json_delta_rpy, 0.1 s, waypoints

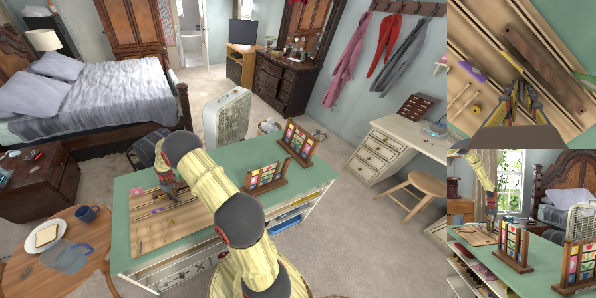R 649 32 43, 0 0 -100, 55 -84 0, 17. Base. Camera 45 141 953, 56 -45 -69, -63 -78 0

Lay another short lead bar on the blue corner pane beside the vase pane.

{"arm": {"position": {"x": -0.1, "y": -0.7, "z": -9.8}}, "base": {"forward": 0.7, "left": 0.2, "turn_left": 0.0}}
